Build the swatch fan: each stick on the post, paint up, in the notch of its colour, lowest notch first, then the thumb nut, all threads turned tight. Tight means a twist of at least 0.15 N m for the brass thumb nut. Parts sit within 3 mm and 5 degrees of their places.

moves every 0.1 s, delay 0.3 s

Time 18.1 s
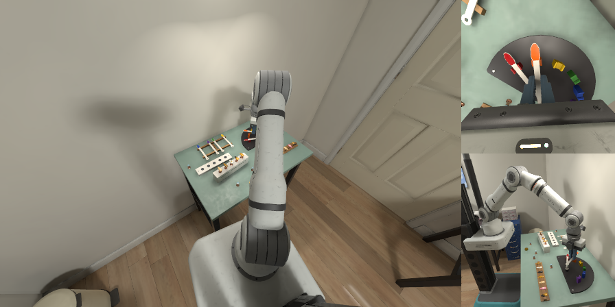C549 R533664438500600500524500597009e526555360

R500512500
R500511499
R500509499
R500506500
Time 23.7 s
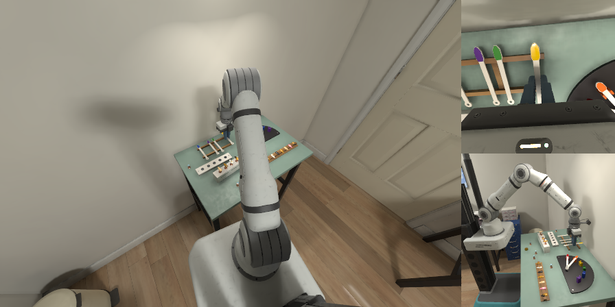C549 R492666429500600500583500556009e505552357

R543484519500493500500
R551493520500491500500
R555499519500491500500
R557503517500492500500
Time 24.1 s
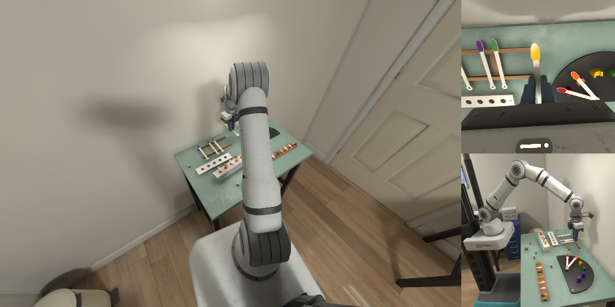C549 R503653435500600500579500562009e512548354

R555507515500492499500
R548512511500493499500
R538516508501494500500
R523518505501496500500
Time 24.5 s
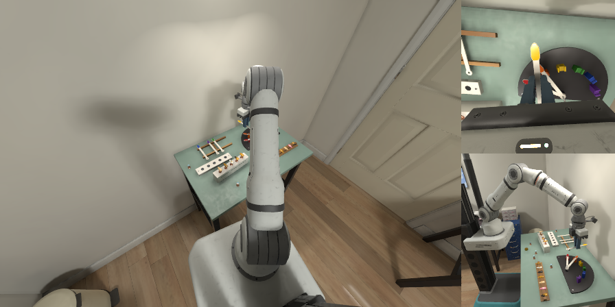C549 R523653441499600499572501570009e520552358

R511518502
R503515500
R500510499
R500505500
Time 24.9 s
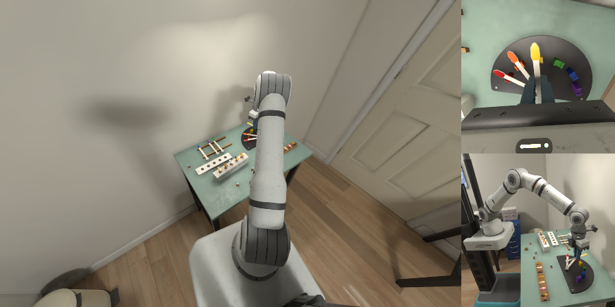C549 R536660444500600500566500575009e528559362

R499501500
hold
hold
hold
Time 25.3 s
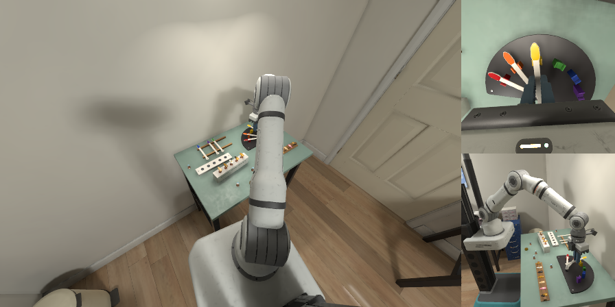C549 R537663444500600500566500575009e528560363

R500500500
R500501500
R500503500
R500504500
R500505500
R500507500
R500509500
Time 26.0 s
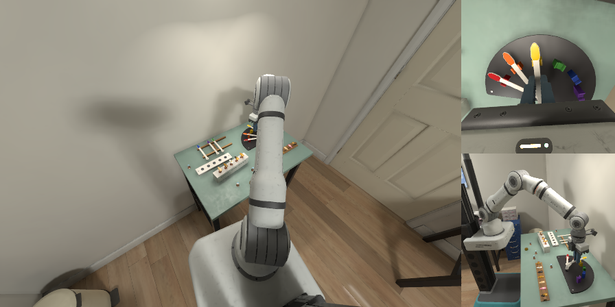C549 R537664444500600500566500575009e528560363

R500510499
R500509499
R500506500
R500504500
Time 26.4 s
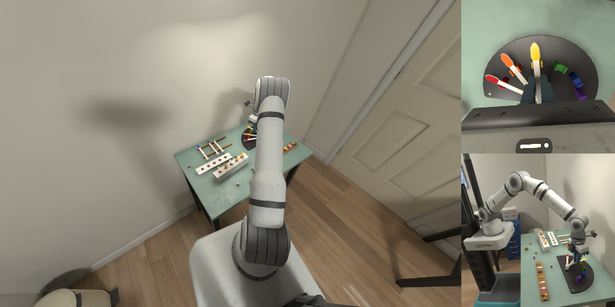C549 R537666444500600500566500575009e528562364

R500503500
hold
hold
R500501500500500500510
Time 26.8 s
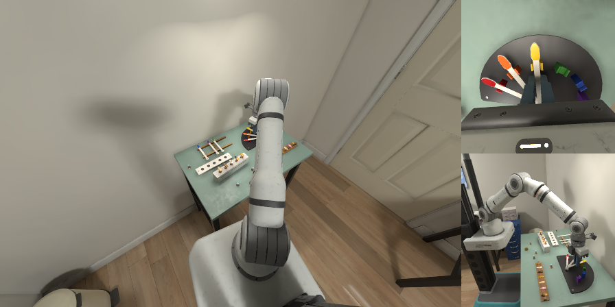C549 R537669444500600500566500575009e528563364

R500501500500500500509
hold
hold
R500496500
R500490500
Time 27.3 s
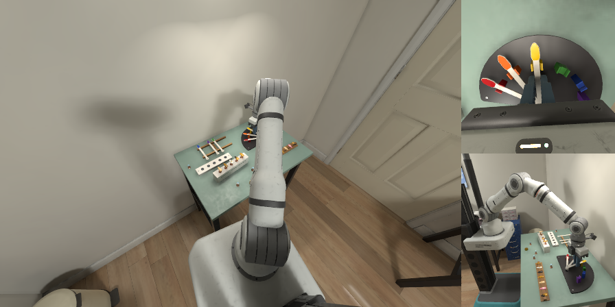C549 R537669444500600500566500575013e529563365

R500482500
R500474500
R494470498499501500500
R483469496500502500500
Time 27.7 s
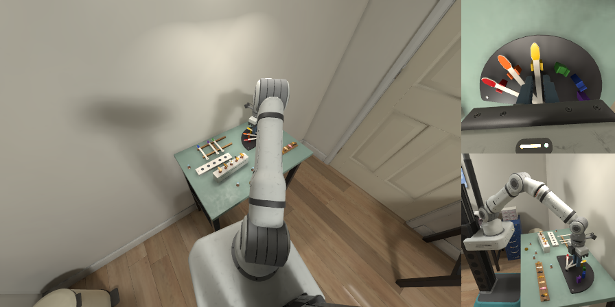C549 R537668444500600500566500575018e528562364

R468474493500503500506
R454482488500505500500
R443491484499506500500
R439496481500507500500
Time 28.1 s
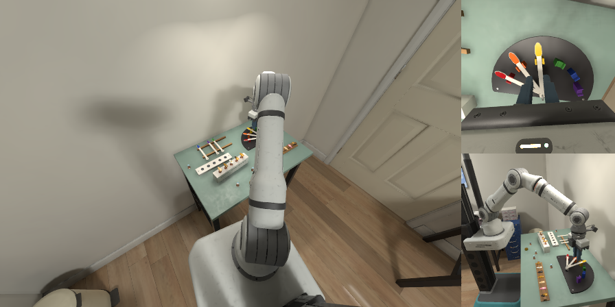C549 R534657443500600500567500574018e527557361

R440498478500507500500
R442499475500507500500
R443502473500507500500
R445506472500507500500
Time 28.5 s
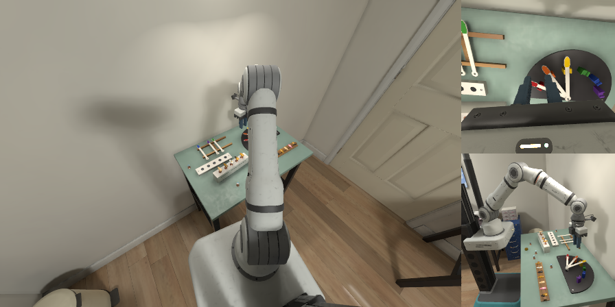C549 R510652437500600500574500568024e513548354

R452512472499506500500
R461517476499505501500
R474521483500504501500
R486523491
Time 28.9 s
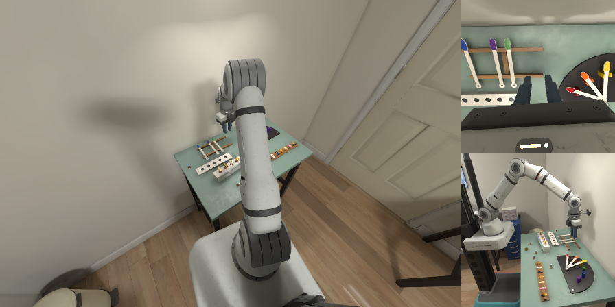C549 R490653427501600501579499561024e505545350

R495520496
R499515499
R500509500
hold
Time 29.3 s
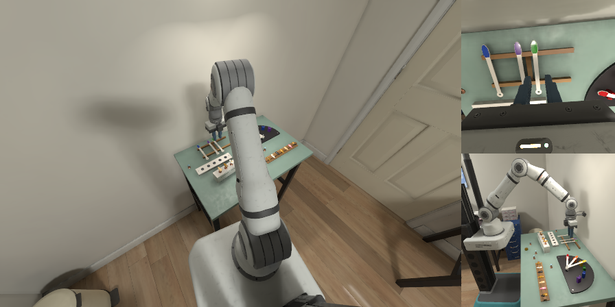C549 R478661420500600500582500557024e499546349

hold
hold
hold
hold
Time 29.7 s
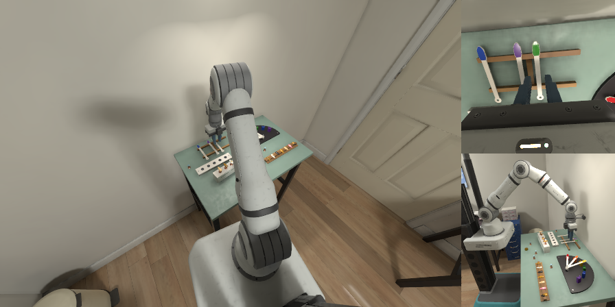C549 R478666420500600500582500557024e498548351

R500504500
R500508500
R500513500
R500515500
R501514499
R500510500
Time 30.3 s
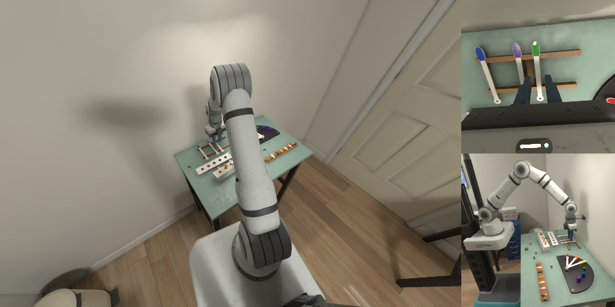C549 R478668420500600500582500557024e498549352

R500505500
R500502500
hold
R500500499500500500476
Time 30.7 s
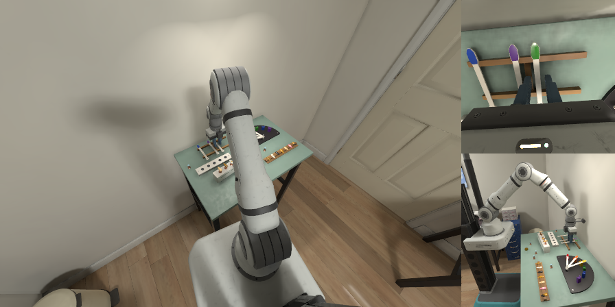C549 R478673420500600500582500557024e497551354

hold
R500500500
hold
hold
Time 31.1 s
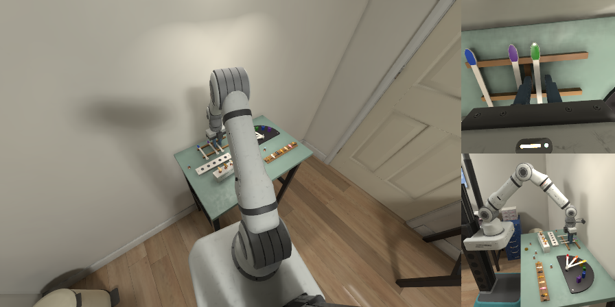C549 R478673420500600500582500557024e497551354

hold
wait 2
R500492500
R500484500
R500473500
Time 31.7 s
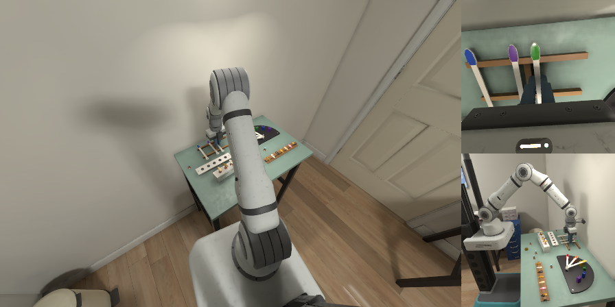C549 R478673420500600500582500557009e497551354

R502466502
R510462507499501500500
R520465514499503500500
R534474523500505500500
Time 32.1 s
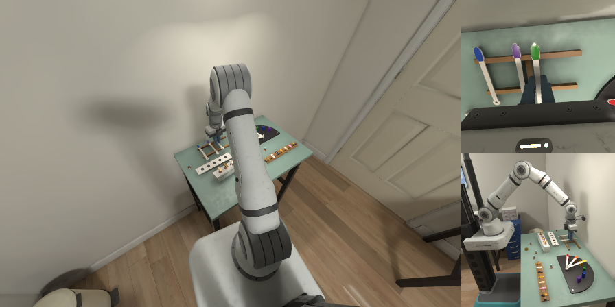C549 R478666420500600500582500557009e498549352

R546484530500506500500
R556493532500506500500
R561498532500507500500
R564500530501507499500
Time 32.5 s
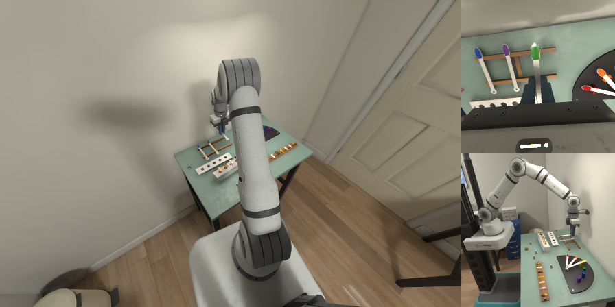C549 R490652428500600500586500552009e506545351

R566501528501507499500
R568504524500507499500
R567507521500507500500
R559512516500506500500
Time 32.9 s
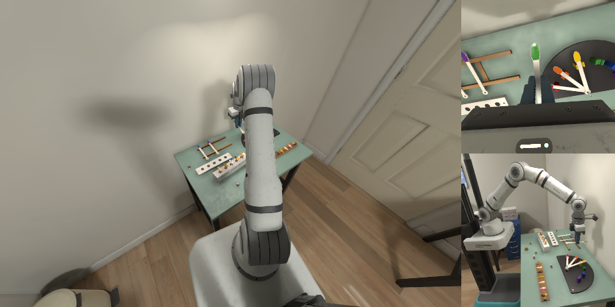C549 R512652439500600500590500545009e514550356

R546516511501504500500
R528518506
R513517503501501499500
R504514500
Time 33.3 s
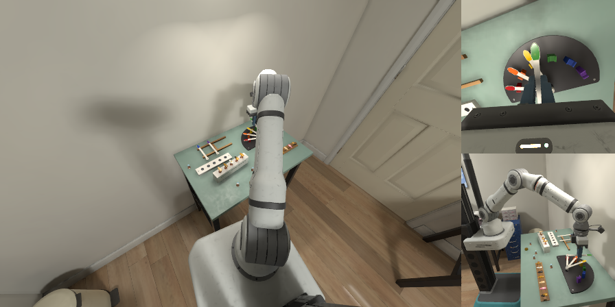C549 R539657447499600500593501536009e529560363

R500510500
hold
hold
hold
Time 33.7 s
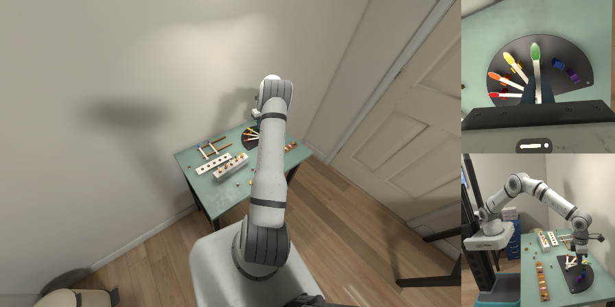C549 R543662448500600500594500535009e531564364

R500500499
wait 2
R500501500500501500500
R500502500
R500504500
R500505500
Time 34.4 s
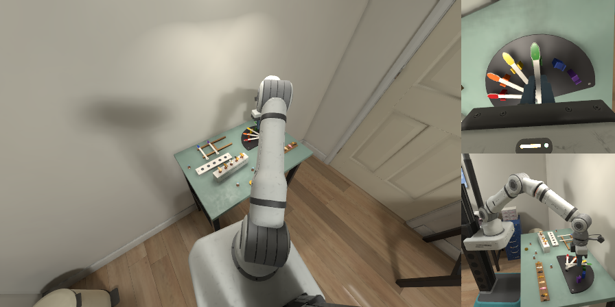C549 R543663448500600500594500535009e531564365

R500508500
R500510500
R500510500
R500508500
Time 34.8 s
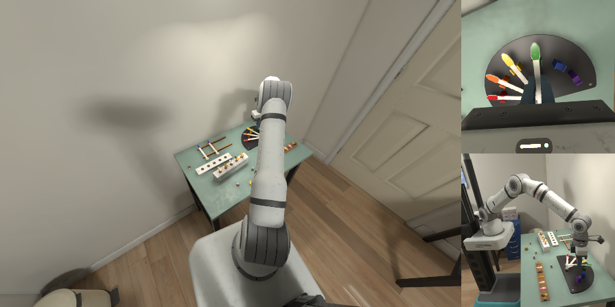C549 R543664448500600500594500534009e531564365

R500506500
hold
hold
R500503500500500501510
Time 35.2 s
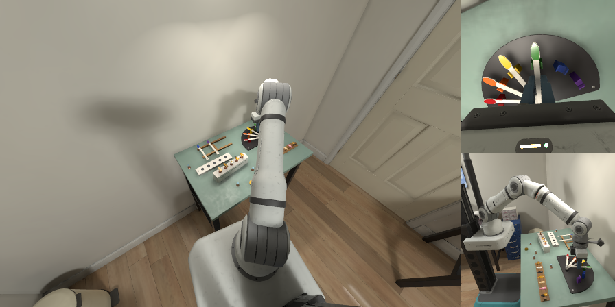C549 R543667448501600500594499534009e531566366

R500503500500500501509
hold
R500500500501500500500
R500498500
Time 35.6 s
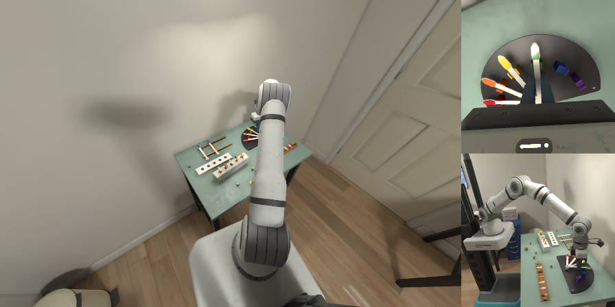C549 R543668448500600500594500534010e531567366

R500494500
R500488500
R500479500
R498473500
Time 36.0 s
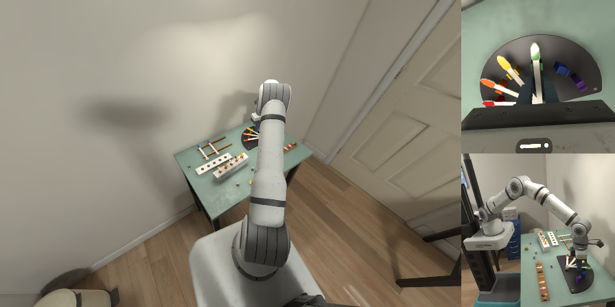C549 R543669448500600500594500534018e532567366

R487470498500499500500
R473472495500498500506
R455478490500497500500
R442486486500496500500
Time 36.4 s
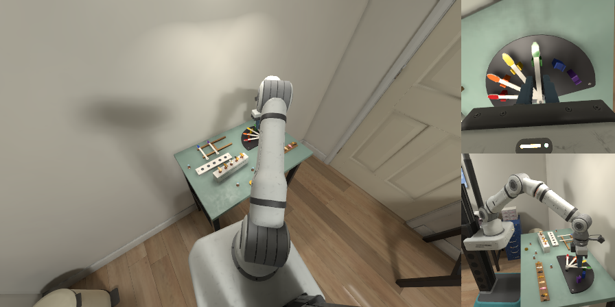C549 R542661448500600500594500534018e531563364

R433494482499495500500
R432498479499495500500
R433500475500495500500
R435499472500495500500
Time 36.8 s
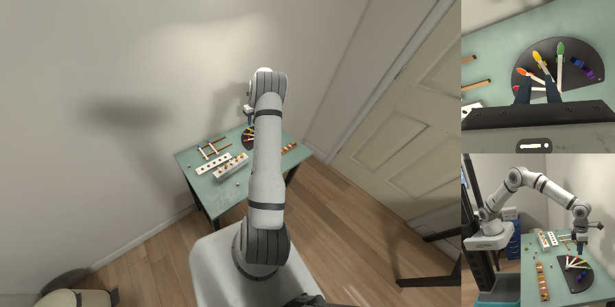C549 R526653445500600501593500538024e523555360

R437499469500495500500
R439499468500495501500
R442500465500495501500
R444500463499494501500
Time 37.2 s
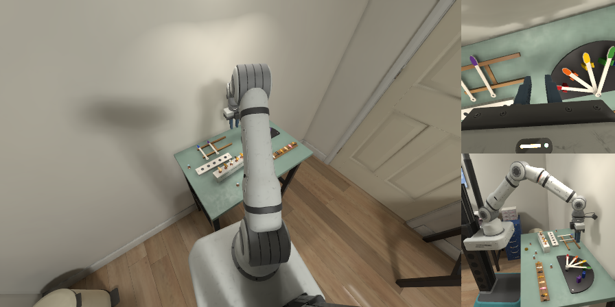C549 R499652435501600500590499544024e510549354

R447504461499495500500
R451508461500495500500
R460514465500496500500
R470519472499496501500
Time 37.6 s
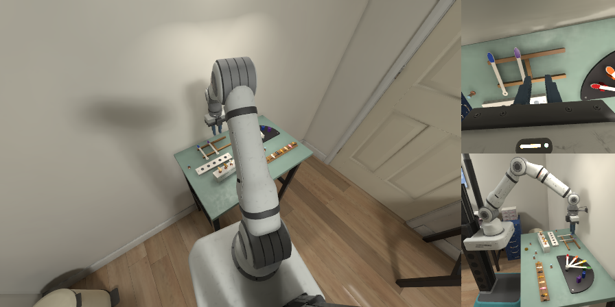C549 R476652421500600500586500551024e498543347

R483522483
R492522491
R498518497500500500500
R499513500
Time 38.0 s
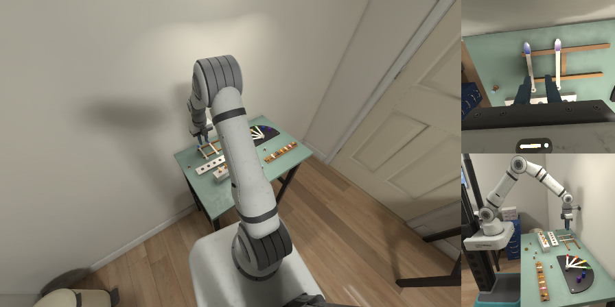C549 R459657408500600500583500556024e490541342

R500506500
hold
hold
hold
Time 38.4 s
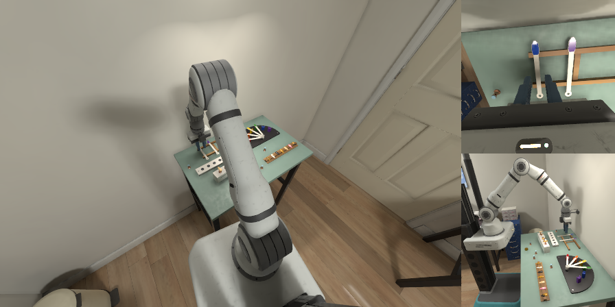C549 R457665406500600500583500556024e487544344

R500500500
R500502500
R500506500
R499511500
R499515500
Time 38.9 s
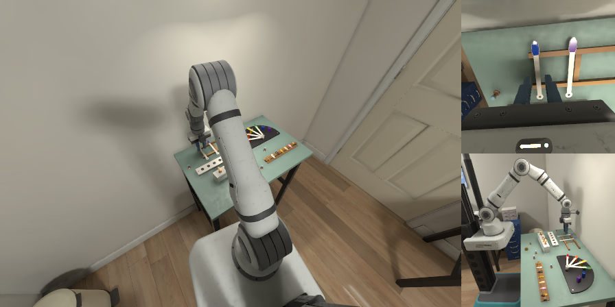C549 R457665405500600500583500556024e487544344

R500516500
R500514500
R500509500
hold
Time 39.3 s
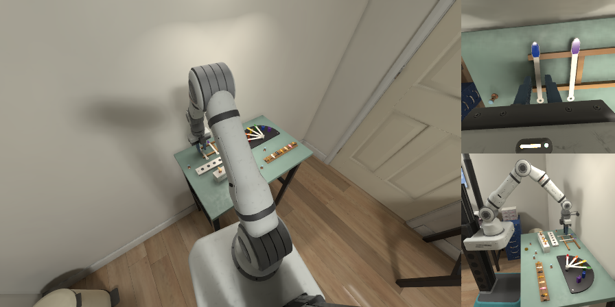C549 R456669406500600500583500556024e486546346

hold
R500499500500500500476
hold
hold
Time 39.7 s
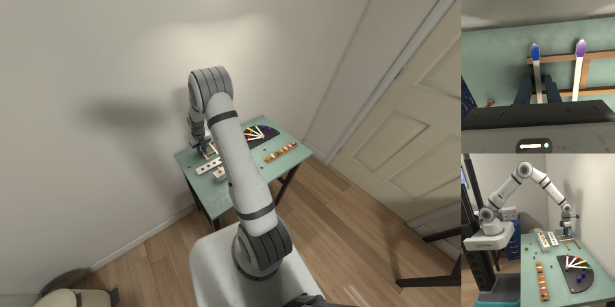C549 R456673406500600500583500556024e485549347

hold
hold
hold
hold
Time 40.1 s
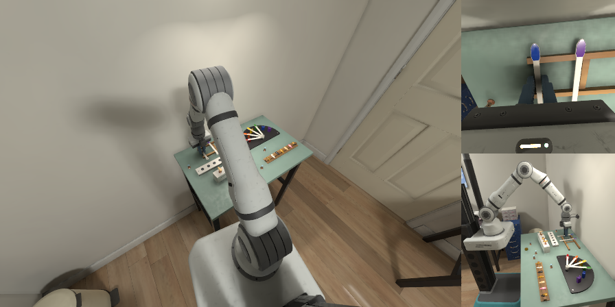C549 R456673406500600500583500556010e485549347

hold
R501493500
R501485500
R501473500
R501466501
R507463507500502500500
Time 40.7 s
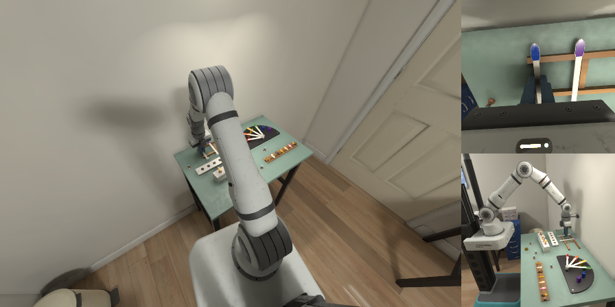C549 R457672406500600500583500556009e486548347

R515465515500505500500
R527474526500508500500
R538484533500511500500
R545493537500513500500
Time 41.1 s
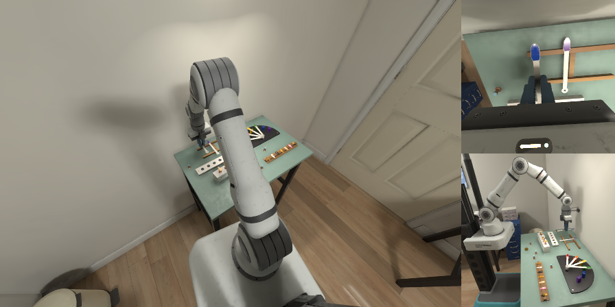C549 R459657408500600500584500554009e490541342

R549498537500513500500
R552500535500513499500
R554500534500513499500
R556500531500513500500
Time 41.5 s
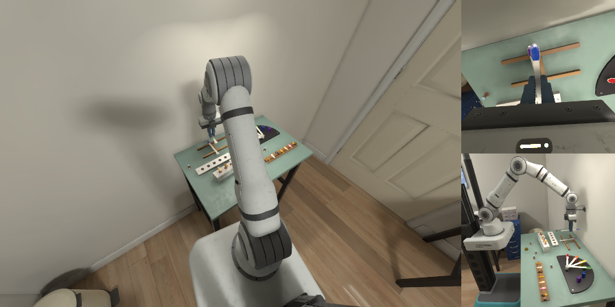C549 R473652420500600499591501541009e496542345

R558500529501513500500
R560500527501513500500
R561500524500513499500
R563500522500513499500
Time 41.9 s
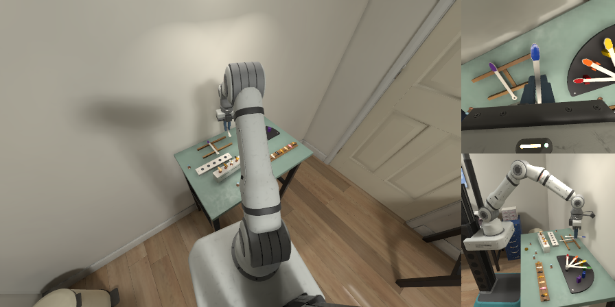C549 R496653433499600499597501525009e507548353

R564500520500513499500
R566503517500513500500
R565507514500513500500
R557512510500511500500
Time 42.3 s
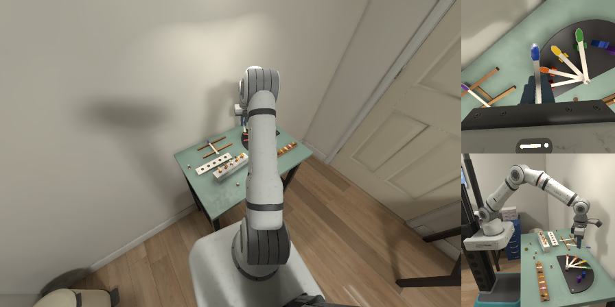C549 R520653443500600499600500507009e518553359

R544515507501508499500
R526517503501505499500
R513517501
R503513500500501500500
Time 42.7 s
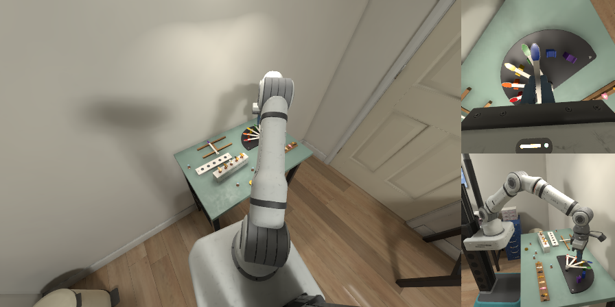C549 R545656448499600499599501490009e531561363

R500509500
R499504500
hold
R500500500
